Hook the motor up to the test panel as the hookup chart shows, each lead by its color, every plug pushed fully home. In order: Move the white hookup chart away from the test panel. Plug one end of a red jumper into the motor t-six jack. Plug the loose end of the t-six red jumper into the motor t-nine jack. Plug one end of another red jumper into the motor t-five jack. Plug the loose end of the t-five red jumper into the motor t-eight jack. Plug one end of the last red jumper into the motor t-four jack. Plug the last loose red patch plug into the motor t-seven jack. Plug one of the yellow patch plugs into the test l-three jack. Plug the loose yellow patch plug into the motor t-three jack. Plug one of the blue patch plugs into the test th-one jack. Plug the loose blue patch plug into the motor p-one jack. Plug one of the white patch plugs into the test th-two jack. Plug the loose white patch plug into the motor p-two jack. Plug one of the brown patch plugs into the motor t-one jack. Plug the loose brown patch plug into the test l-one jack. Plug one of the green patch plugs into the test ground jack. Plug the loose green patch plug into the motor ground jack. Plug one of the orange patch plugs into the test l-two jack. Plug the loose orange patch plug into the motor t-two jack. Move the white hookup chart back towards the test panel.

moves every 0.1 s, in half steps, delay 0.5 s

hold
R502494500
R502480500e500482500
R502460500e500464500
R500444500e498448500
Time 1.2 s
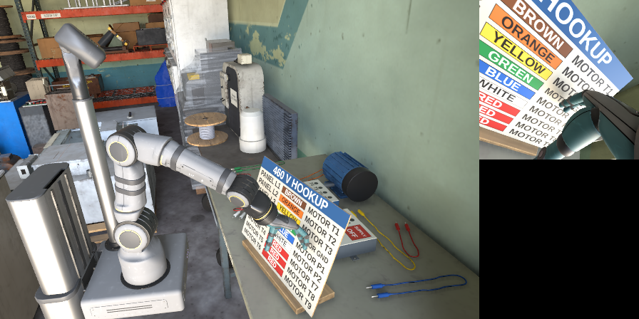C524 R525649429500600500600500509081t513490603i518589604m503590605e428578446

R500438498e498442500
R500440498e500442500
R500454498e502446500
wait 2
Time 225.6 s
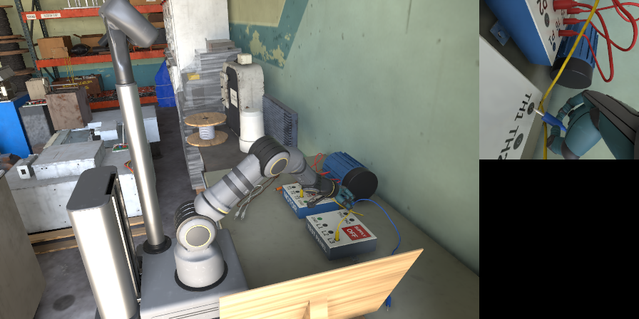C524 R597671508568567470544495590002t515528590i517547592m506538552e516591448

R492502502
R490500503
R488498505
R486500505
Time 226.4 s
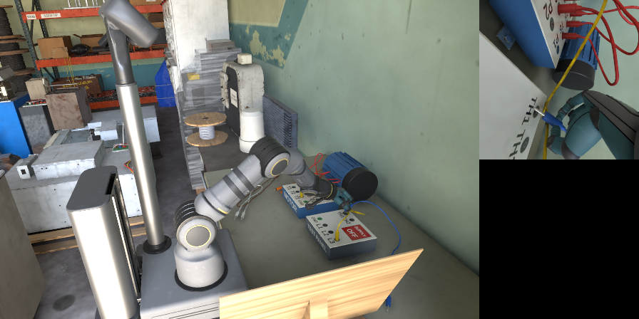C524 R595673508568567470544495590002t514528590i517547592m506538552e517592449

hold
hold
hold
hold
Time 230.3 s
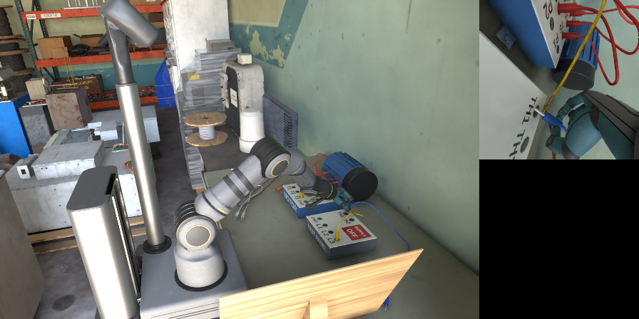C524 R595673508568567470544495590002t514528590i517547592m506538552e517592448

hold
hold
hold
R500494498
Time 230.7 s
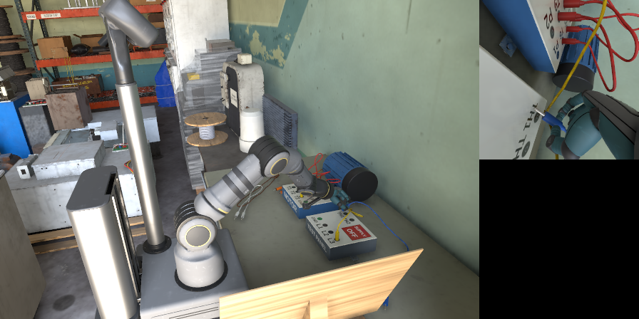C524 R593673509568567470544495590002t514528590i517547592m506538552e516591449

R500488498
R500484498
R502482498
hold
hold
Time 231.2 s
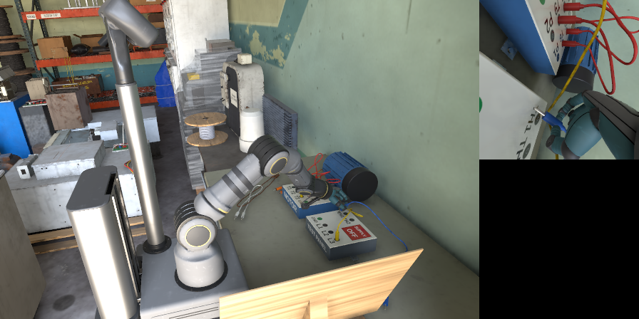C524 R592673510568567470544495590002t514528590i517547592m506538552e516591449

hold
hold
hold
hold
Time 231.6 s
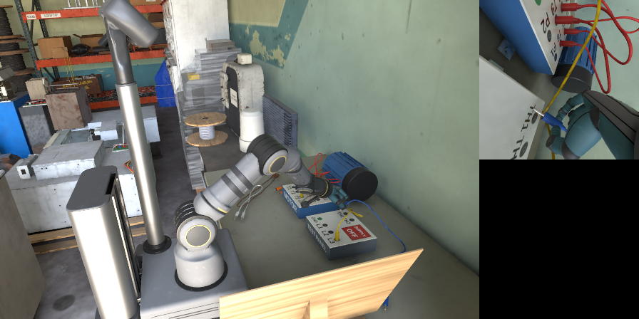C524 R592671509568567470544495590002t514528590i517547592m506538552e515590449

R508498498
R516500495
R522500493
R526500493
R526500493
R526500493
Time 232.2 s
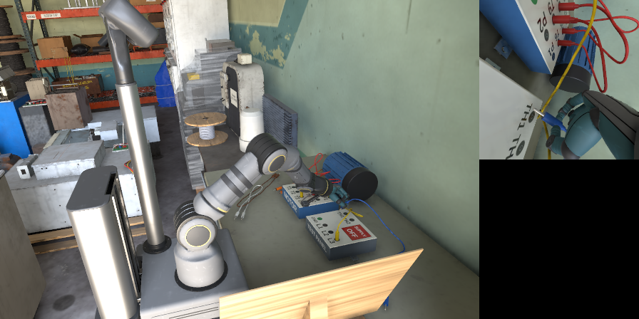C524 R593670509568567470544495590002t514528590i517547592m506538552e515590449

hold
R512500495
hold
hold
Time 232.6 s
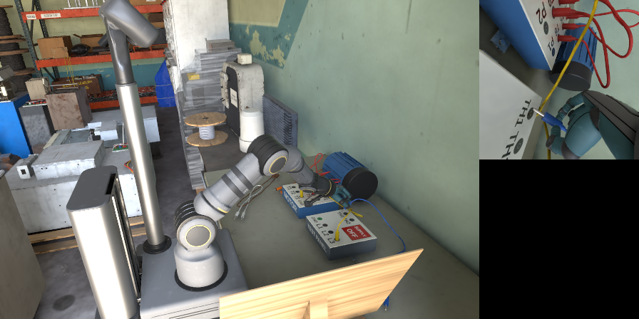C524 R596671509568567470544495590002t514528590i517547592m506538552e516591449

hold
hold
R494500496
R486502497e502498492
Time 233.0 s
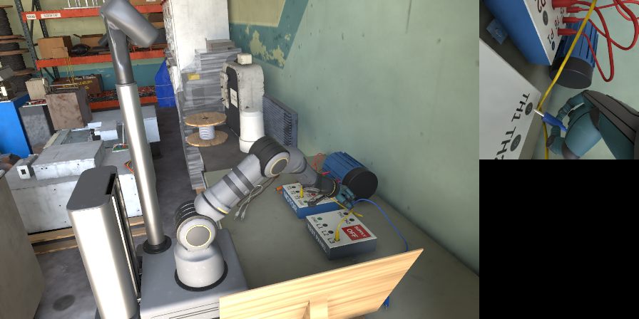C524 R598671508568567470544495590002t514528590i517547592m506538552e517592449

hold
R490502497
hold
hold
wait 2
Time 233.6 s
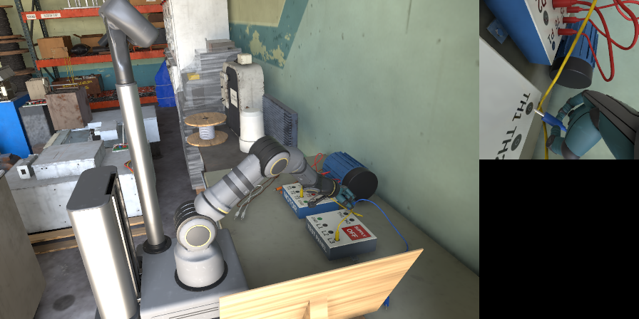C524 R597671508568567470544495590002t514528590i517547592m506538552e517591448

hold
R500500498
R502504498
R502506498
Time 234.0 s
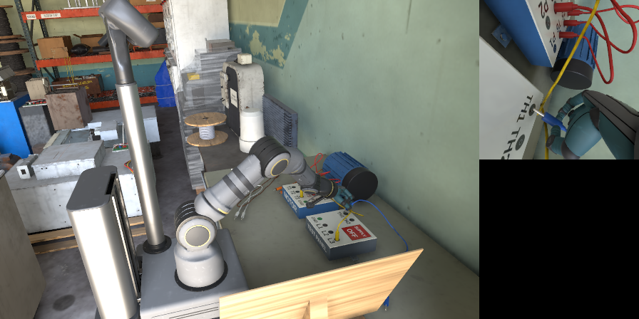C524 R596671508568567470544495590002t514528590i517547592m506538552e517591448

R502506498
R500506498
R500506500
R494504500
R490502503
R484500505
R482500507
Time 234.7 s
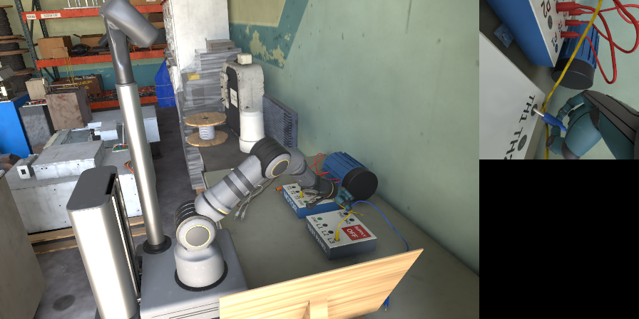C524 R596672508568567470544495590002t514528590i517547592m506538552e517592448

R482500507
R482500507
hold
hold
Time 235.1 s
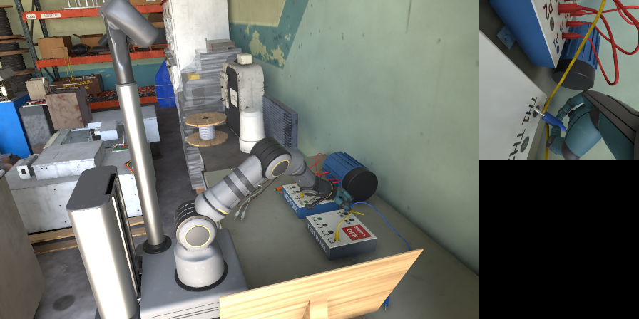C524 R595673508568567470544495590002t514528590i517547592m506538552e517592448

hold
hold
hold
R500494498
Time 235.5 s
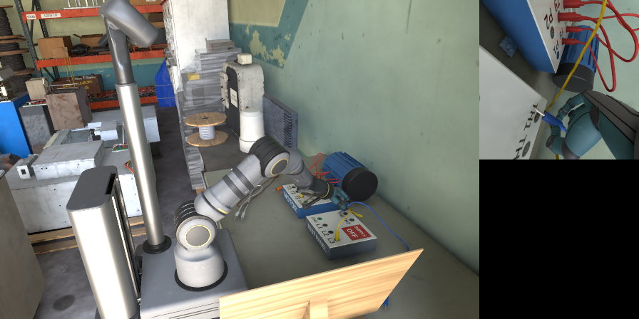C524 R593673509568567470544495590002t514528590i517547592m506538552e517591448

R500490498
R500484498
R500482498
hold
hold
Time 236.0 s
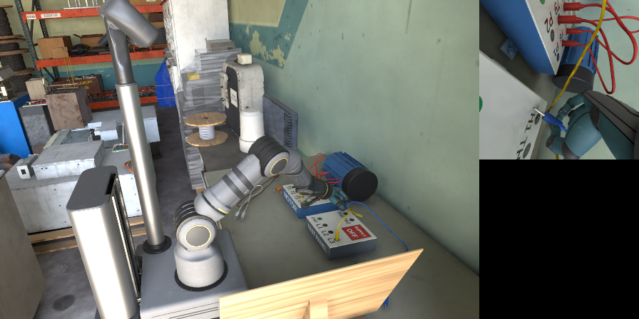C524 R592673509568567470544495590002t514528590i517547592m506538552e516591449

hold
hold
hold
hold
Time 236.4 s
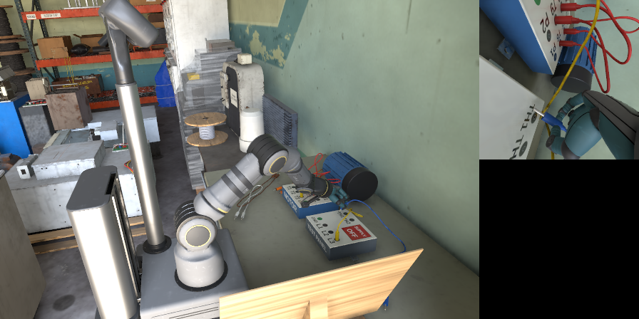C524 R592671509568567470544495590002t514528590i517547592m506538552e515590448

R508498498
R518500495
R524500495
R528500492
R528500492
R526500493
R520500495
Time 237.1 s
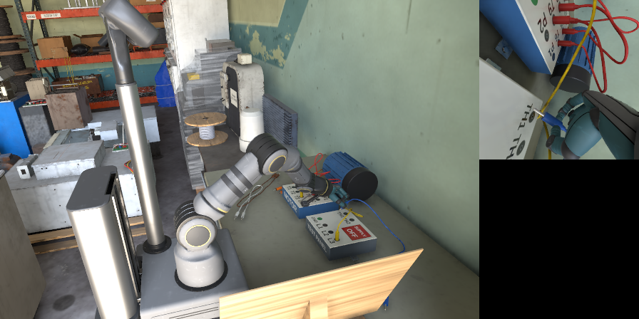C524 R593670509568567470544495590002t514528590i517547592m506538552e515590448

hold
hold
hold
hold
